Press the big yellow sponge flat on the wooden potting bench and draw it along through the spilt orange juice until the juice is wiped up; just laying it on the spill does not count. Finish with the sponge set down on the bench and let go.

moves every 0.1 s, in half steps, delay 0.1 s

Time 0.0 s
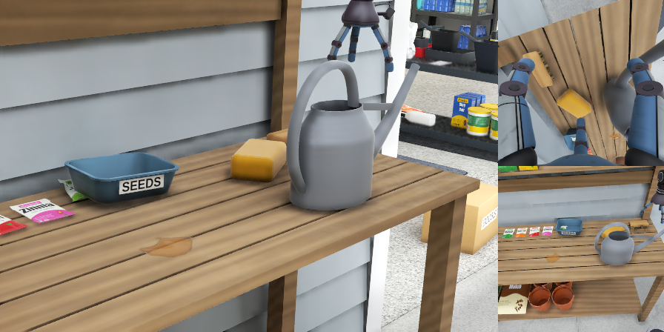C517 R571580732500600500504500400142t500418647i571541647m429541647e591519718

hold
R490500492500502500500
R473500482500504500500
R448500466500508500500
R425500451500512500500
R415500444498514501500
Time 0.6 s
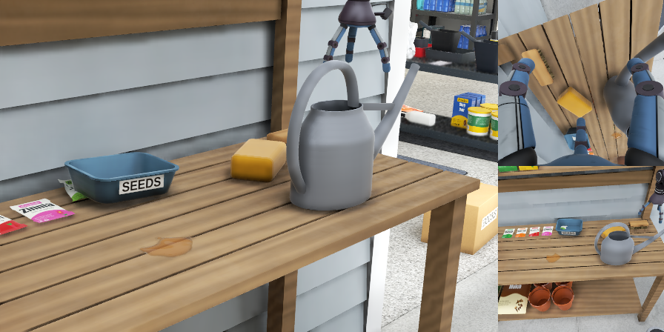C517 R568580730500600500503500400142t500418647i571541647m429541647e588519716

R417500445498514501500
R432500454498512501500
R447500464498510501500
R467500478
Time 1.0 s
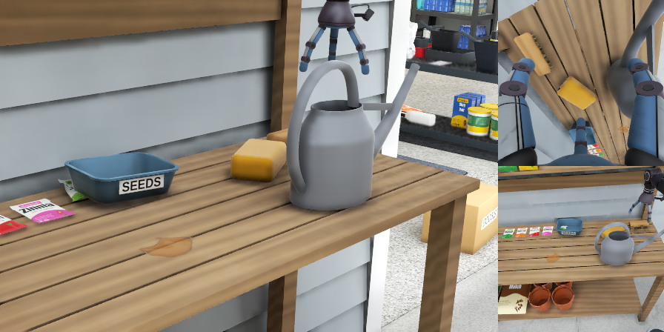C517 R554580721500600499495499400142t500418647i571541647m429541647e576519709

R482500488
hold
hold
R500500500
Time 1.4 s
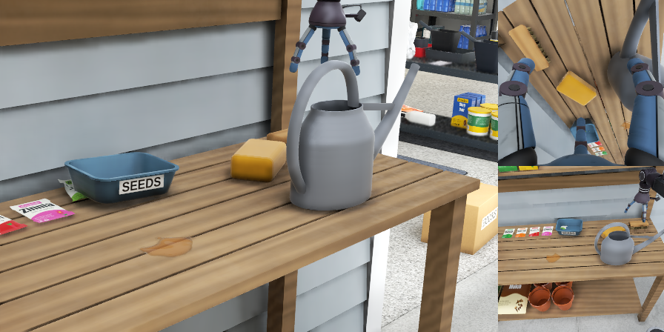C517 R550580718500600499492499400142t500418647i571541647m429541647e572519707

hold
hold
R500510500e499510498
R500524500e499524498
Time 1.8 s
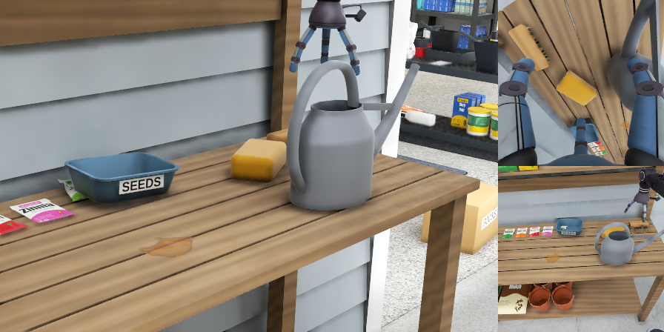C517 R550580718500600499492499400142t500418647i571541647m429541647e572519707

R500544500e499542498
R500560500e499552498
R500574500e499560498
R500574500e499560498
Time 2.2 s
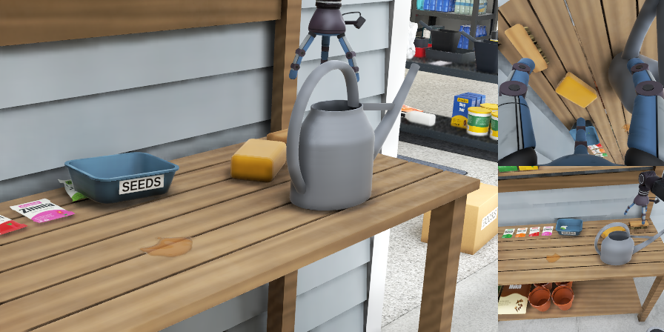C517 R550586718500600499492499400142t500418647i571541647m429541647e572524707

R500574500e499560498
R500574500e499560498
R500572500e499560498
R500572500e499560498
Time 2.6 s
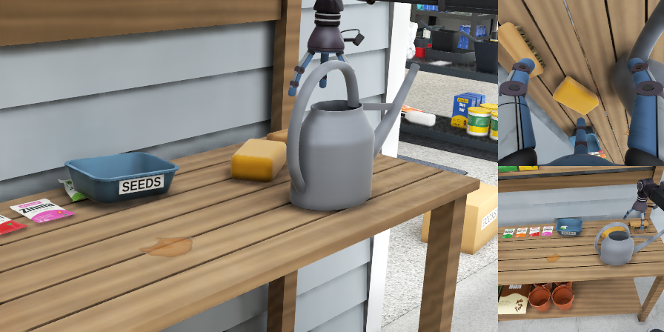C517 R550596718500600499492499400142t500418647i571541647m429541647e572534707

R500564500e500560500
R500550500e500550500
hold
hold
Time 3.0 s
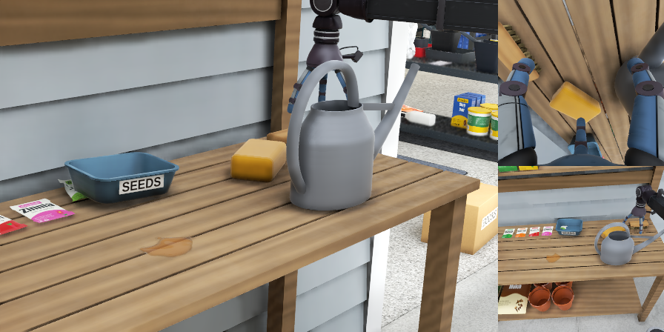C517 R550606718500600499492499400142t500418647i571541647m429541647e572544707

hold
hold
R481500499500504500500
R460500496500506500500
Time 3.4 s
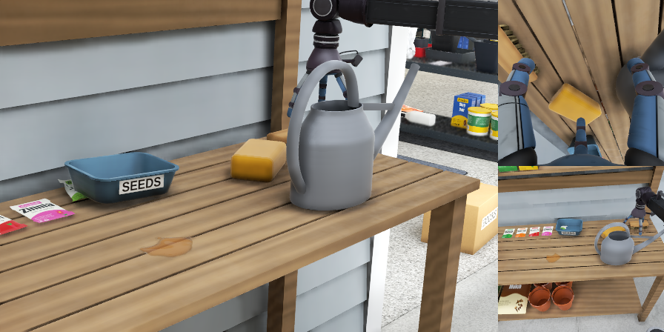C517 R550607718500600499492499400142t500418647i571541647m429541647e572546707

R431500491500510500500
R412500488500512500500
R399500485500514500500
R395500486498514501500
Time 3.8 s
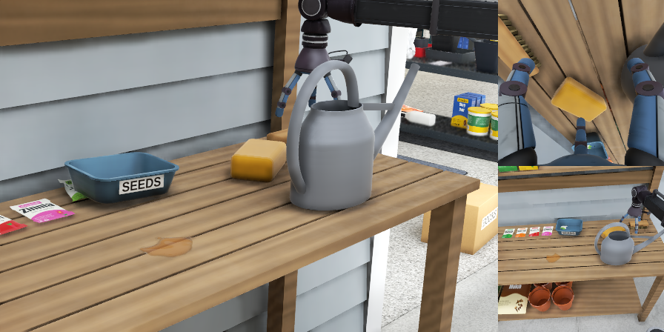C517 R542607717500600499488499401142t500418647i571541647m429541647e564546707

R404500488498514501500
R416500489498512501500
R433500491500510500500
R450500492500508500500
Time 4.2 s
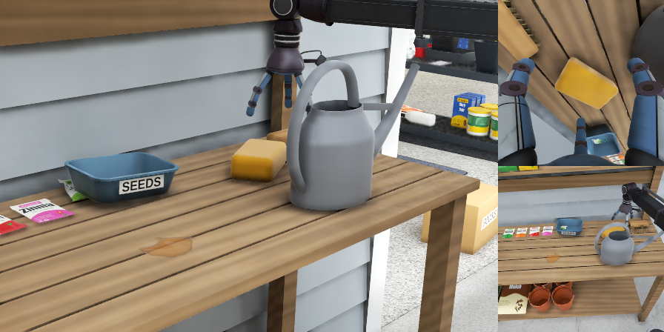C517 R525607715500600498480498402142t500418647i571541647m429541647e548546706

R470500496
hold
hold
hold
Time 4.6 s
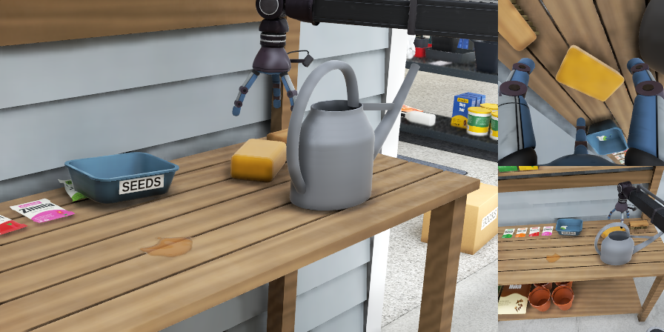C517 R519607714500600498477498403142t500418647i571541647m429541647e542546706

R491500498
R482500494
R476500494500498500500
R478500493
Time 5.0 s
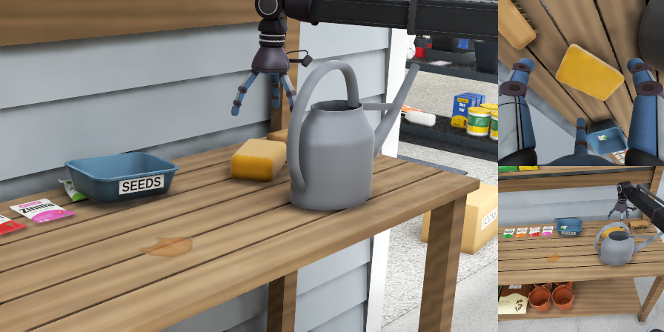C517 R518607714500600498477498403142t500418647i571541647m429541647e541546705

R484500496
R493500498
hold
hold
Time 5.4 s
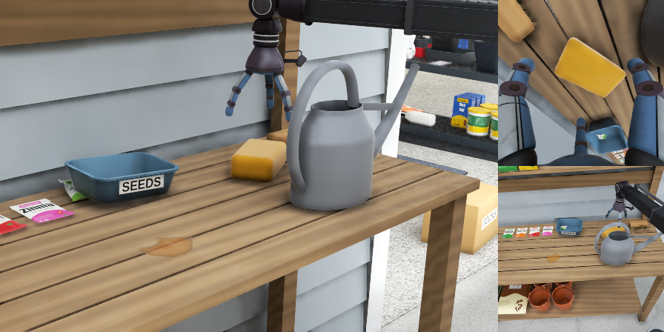C517 R515607713500600498477498403142t500418647i571541647m429541647e538546705

hold
R500508500e502508499
R500524500e502524499
R500544500e502542499
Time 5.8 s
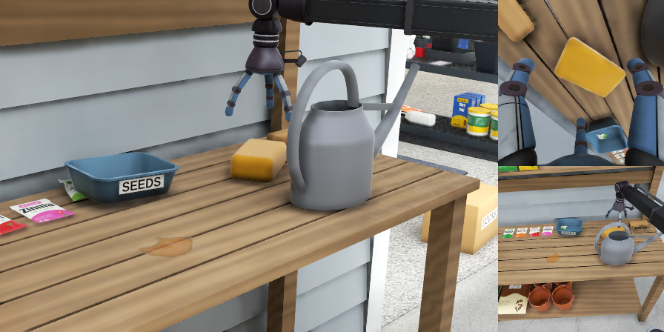C517 R515607713500600498477498403142t500418647i571541647m429541647e538546705

R500560500e502554499
R500574500e502560499
R500574500e502560499
R500572500e502560499
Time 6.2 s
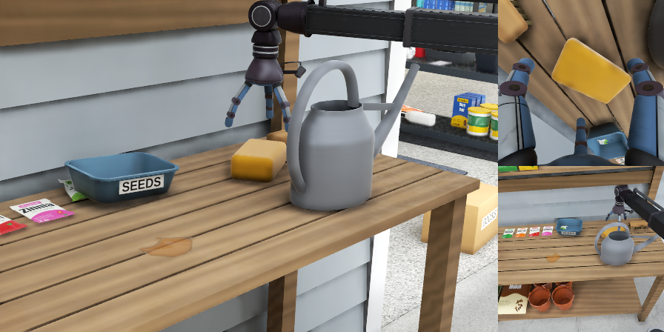C517 R515615713500600498477498403142t500418647i571541647m429541647e538553705

R500574500e502560499
R500572500e502560499
R500568500e502560499
R500556500e502556499
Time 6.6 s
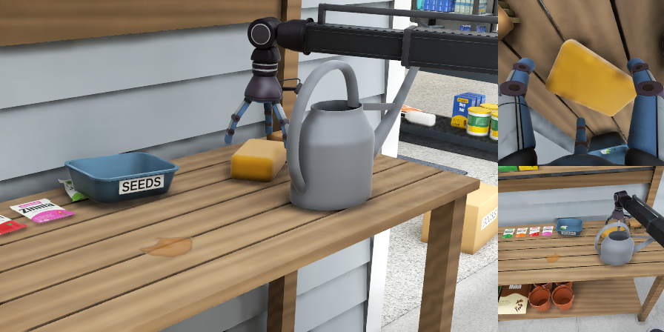C517 R515625713500600498477498403142t500418647i571541647m429541647e538563705

hold
R500518500
hold
hold
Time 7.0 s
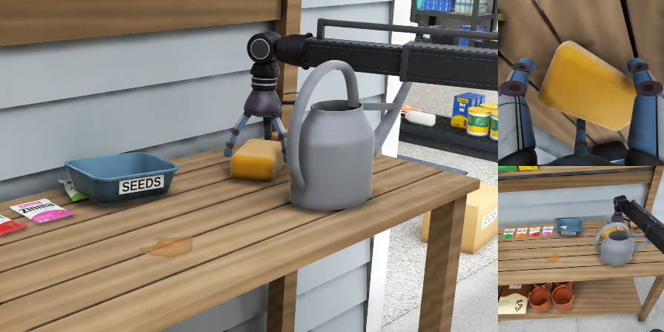C517 R515632713500600498477498403142t500418647i571541647m429541647e538571705

Rt500502500i498499500m502499500
Rt500508500i493496500m507496500
Rt500512500i490494500m510494500
Rt500511500i491495500m509495500
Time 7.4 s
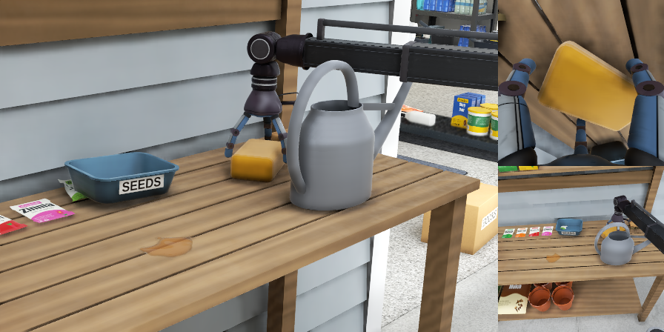C517 R515632713500600498477498403141t500421647i568539647m432539647e538571705

Rt500508500i491495500m509495500
Rt500506500i491495500m509495500
Rt500505500i491495500m509495500
Rt500505500i491495500m509495500
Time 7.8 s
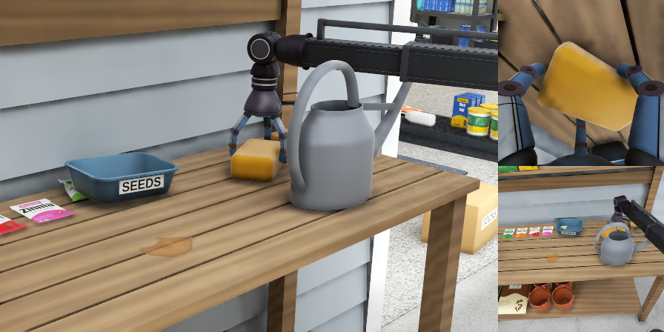C517 R515632713500600498477498403115t500434647i557533647m444533647e538571705

Rt500507500i490495500m510495500
Rt500508500i491495500m509495500
Rt500509500i496498500m504498500
Rt500509500i496498500m504498500
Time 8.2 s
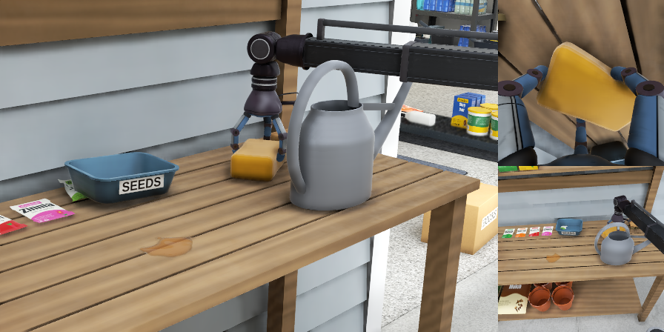C517 R515632713500600498477498403100t500440647i549528647m451528647e538571705

Rt500508500i496498500m504498500
Rt500502500
Rt500502500
Rt500503500
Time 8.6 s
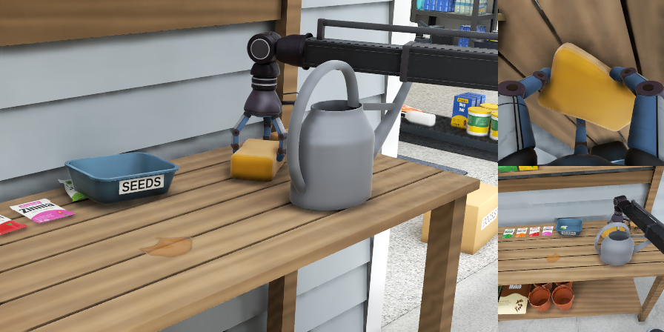C517 R515632713500600498477498403096t500445647i549528647m451528647e538571705

hold
hold
Ri500500499m500500499
Ri500500499
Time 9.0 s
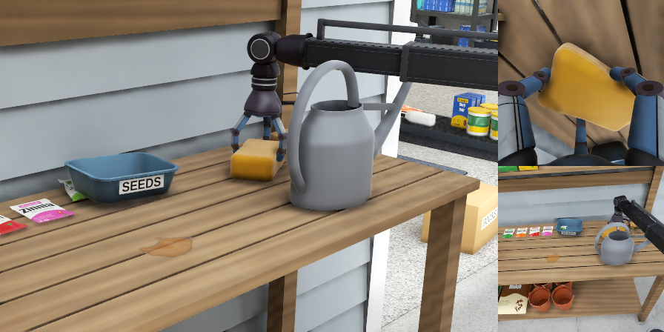C517 R515632713500600498477498403095t500445647i549528647m452528647e538571705

Ri499500500
Rt500501500i495497501m505497501
Rt500506499i489493500m511493500
Rt500511499i483490499m517490499
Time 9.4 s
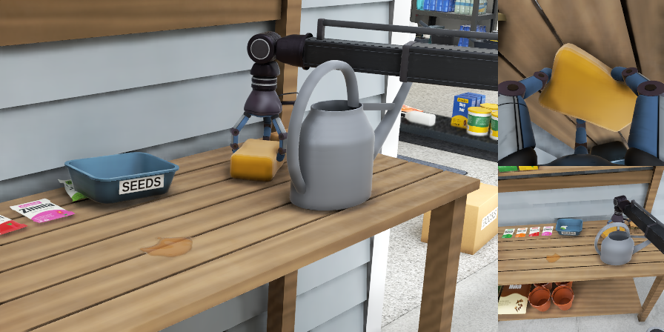C517 R515632713500600498477498403097t500446647i550529646m450529646e538571705

Rt500512499i484490499m516491499
Rt500513499i484491498m516491498
Rt500510499i489494499m511494499
Rt500507499i491496499m509495499
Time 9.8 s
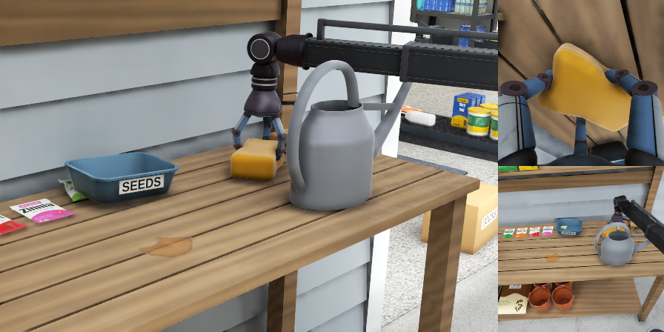C517 R515632713500600498477498403077t500453646i540523646m460523646e538571705

Ri493497499m506497499
Rt500503500i495497500m505497500
Ri496498500m504498500
R500496500t500502500i497498500m503498500
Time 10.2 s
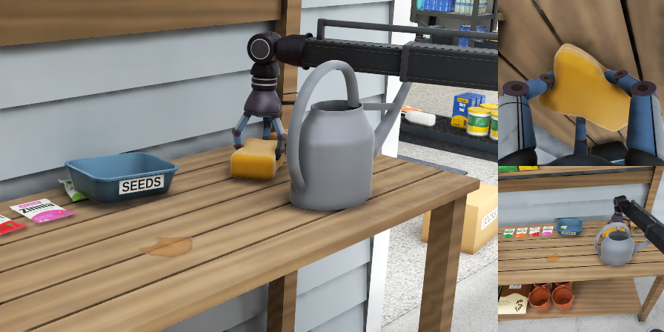C517 R515632713500600498477498403075t500455646i540523647m460523646e538571705

R500486500t500502500m504498500e502486499
R500468500i497498500m504498500e502468499
R500450500t500502500e502454499
R500432500m504498500e502444499
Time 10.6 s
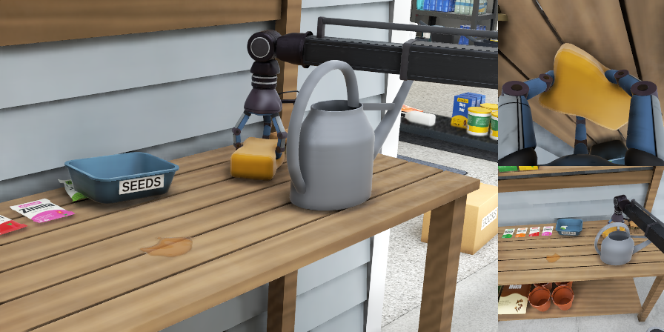C517 R515630713500600498477498403078t500454647i541524647m458524647e538569705

R500426500i496498499m504498499e502440499
R500428500e502440499
R500426500t500502500e502440499
R500428500e502440499
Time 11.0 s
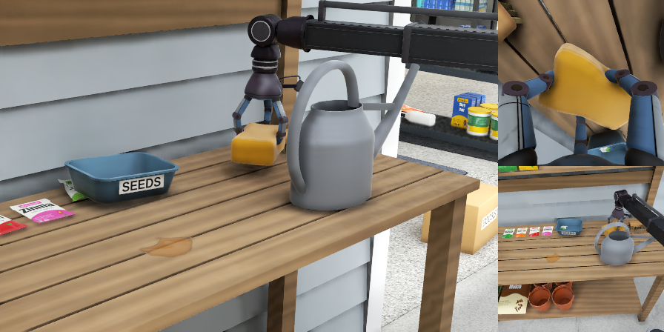C517 R515621713500600498477498403079t500454647i542524647m458524647e538559705

R500434500e502440499
R500450500e502450499
Ri497498500
R500488500
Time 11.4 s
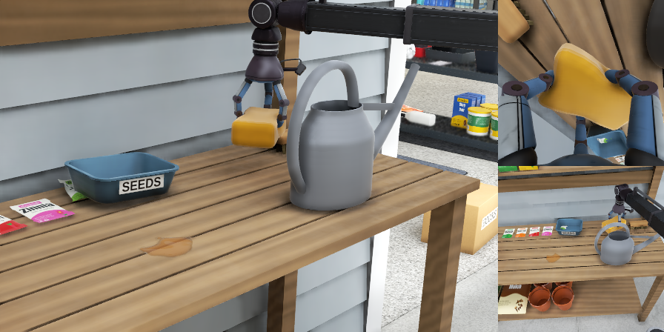C517 R515611713500600498477498403079t500453647i542524647m458524647e538549705

hold
hold
R491498482500508500500
R479498460500518500500
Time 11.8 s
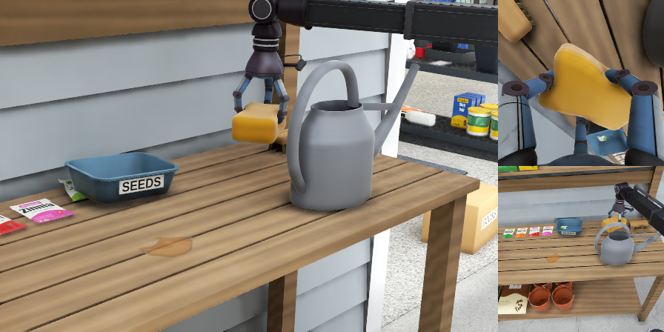C517 R515609713500600498477498403079t500453647i542524647m459524647e538548705

R465498429500530500500
R455500406500538500500
R451500393500542500500
R450500387500544500500
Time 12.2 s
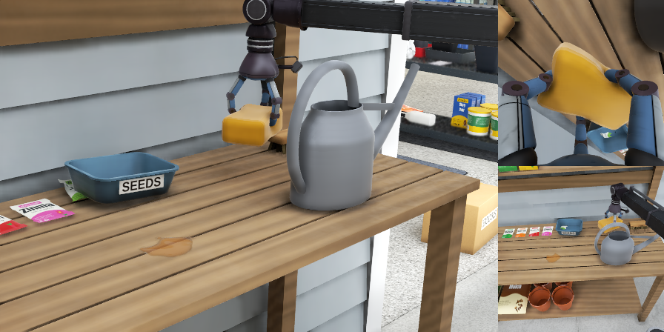C517 R511609704500600498465498406079t500453647i542524647m459524647e534548697

R451500387500546500500
R453500384500546500500
R455500386500546500500
R457500385500546500500
